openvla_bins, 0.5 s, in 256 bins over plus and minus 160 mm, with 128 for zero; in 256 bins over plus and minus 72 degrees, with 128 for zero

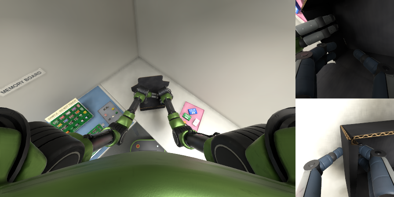R 156 40 1004, -16 42 89, -97 8 -21, 5, tips 0 -11 144, 12 11 145, -12 11 145. L 67 -19 976, 69 17 71, -71 -3 70, 35, tips 0 27 145, 12 -25 147, -12 -26 146. Base. Head 0 63. Camera 938, 0 -45 -89

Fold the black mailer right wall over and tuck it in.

128 128 128 128 128 128 0 128 128 128 128 128 128 128 128 128 166 121 131 101 137 85 57 128 128 128 128 128 129 128 128 129 128 128 128 128 128
